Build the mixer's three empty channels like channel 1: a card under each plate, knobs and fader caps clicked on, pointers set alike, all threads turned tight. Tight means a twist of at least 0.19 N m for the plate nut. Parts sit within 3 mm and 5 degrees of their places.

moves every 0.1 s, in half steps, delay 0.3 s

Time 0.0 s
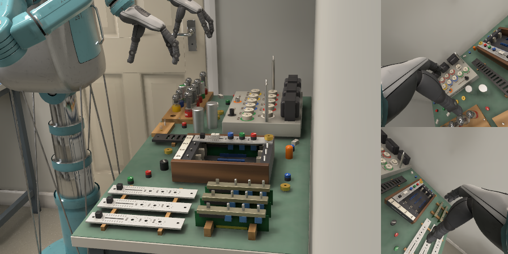C521 R470575567500600500598500482096t515488623i521606624m504606625e384556547 L494582671500600500402500518096t515512623i521394624m504394625e469547748

hold
B501497500
B503491500
B505482499
B507472498
B510464498
B512457498
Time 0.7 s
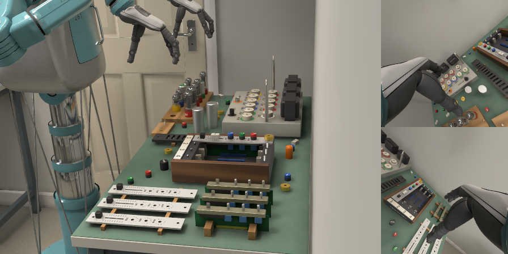C521 R470575565500600500598500482096t515488623i521606624m504606625e384556546 L495581669500600500402500518096t515512623i521394624m504394625e469547747

B514450497
B516444497
B517440497
B517437497
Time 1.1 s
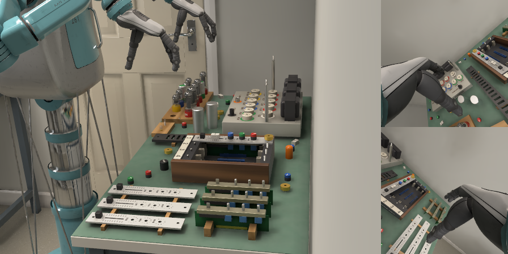C521 R471575546500600500598500481096t515488623i521606624m504606625e384556530 L496582651500600500402500519096t515512623i521394624m504394625e471547731

B518436497
B518435497
B518436496
B517438496
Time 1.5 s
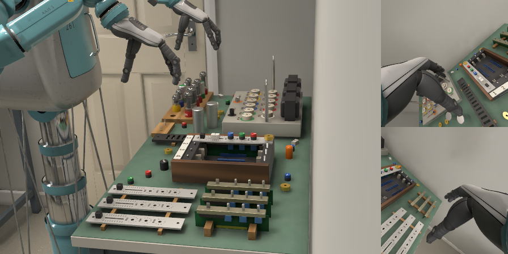C521 R472575517500600500598500480096t515488623i521606624m504606625e385556503 L498582621500600500402500520096t515512623i521394624m504394625e474547702

B516441497
B515446498
B514452498
B512458498
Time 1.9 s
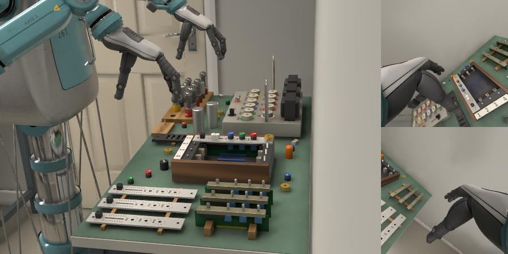C521 R473576487500600500598500479096t515488623i521606624m504606625e386556473 L500582590500600500402500521096t515512623i521394624m504394625e476547672

B509466498
B507474498
B505483499
B502492500
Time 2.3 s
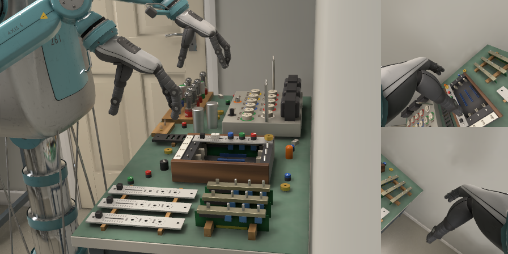C521 R474576465500600500598500479096t515488623i521606624m504606625e386556450 L502582568500600500402500521096t515512623i521394624m504394625e478547648

hold
hold
hold
hold
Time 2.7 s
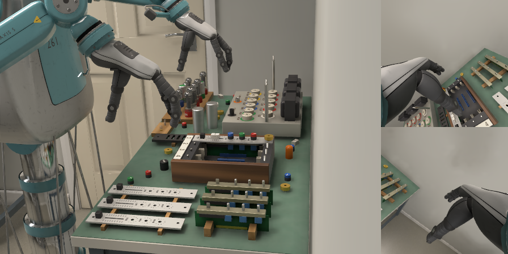C521 R474576458500600500598500478096t515488623i521606624m504606625e386556442 L502582561500600500402500522096t515512623i521394624m504394625e479547640

hold
R500504500 L500504500e499514498
R501516502e499514498 L501516502e498538494
R500530500e499526498 L500530500e497562493
